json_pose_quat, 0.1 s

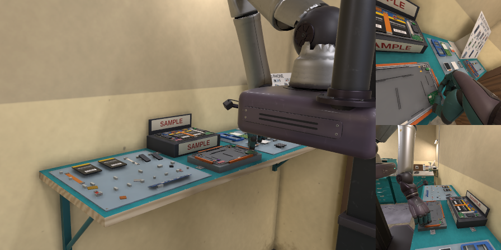R 401 -266 29, 0 0 -100, 63 -78 0, 1, tips 17 35 106, 18 59 108, 6 43 74, -10 40 66, -21 39 60. Base. Camera -255 677 355, 70 -68 -21, -69 -72 3
{"arm": {"position": [0.401, -0.266, 0.029], "rotation": [0.002, 0.943, 0.332, -0.002], "gripper": 0.001, "thumb": [0.017, 0.035, 0.106], "index": [0.018, 0.059, 0.108], "middle": [0.006, 0.043, 0.074], "ring": [-0.010, 0.040, 0.066], "little": [-0.021, 0.039, 0.060]}, "base": [0.000, 0.000, 0.000]}

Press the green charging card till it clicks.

{"arm": {"position": [0.401, -0.265, 0.025], "rotation": [-0.001, 0.920, 0.393, 0.001], "gripper": 0.002, "thumb": [0.017, 0.034, 0.107], "index": [0.019, 0.060, 0.108], "little": [-0.021, 0.040, 0.059]}}
